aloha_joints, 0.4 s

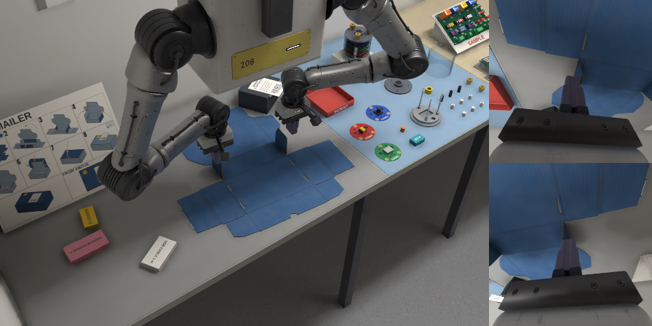R joints -1 27 -113 118 -11 -92 -68, -96 -72 922, 0 1 -100, -2 -100 -1, 0. L joints 6 44 -121 124 -16 -82 -66, -91 191 923, 0 0 -100, -2 -100 0, 0. Torso joints 599. Base. Camera 1056 -610 2151, -62 34 -70, 50 87 -2
[0.097, 0.770, -2.113, 2.163, -0.281, -1.434, -1.159, 0.00, -0.014, 0.468, -1.971, 2.051, -0.192, -1.614, -1.194, 0.00, 0.599, 0.000, 0.000, 0.000]

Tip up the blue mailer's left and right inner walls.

[0.266, 1.006, -2.141, 2.101, -0.248, -1.100, -1.178, 0.01, 0.113, 0.737, -1.977, 2.088, -0.166, -1.357, -1.210, 0.00, 0.598, 0.000, 0.000, 0.000]
